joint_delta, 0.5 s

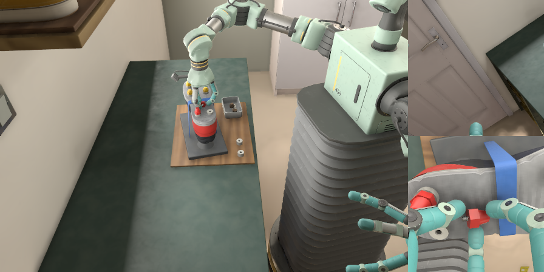R joints 105 41 -102 95 -112 105 -31, 524 -233 210, 0 0 -100, -64 -77 0, 26, tips 0 -22 146, 18 10 145, -18 11 146. L joints -5 45 69 120 -103 95 -141, 359 478 370, 89 -45 -7, -45 -89 -2, 142, tips 0 82 147, 71 -41 147, -71 -41 147. Torso joints 405. Base. Camera 679 778 927, -11 -75 -65, -98 20 -6

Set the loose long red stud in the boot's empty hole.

R522512514499520510474506t500498501i503502502m498502501 B500500500
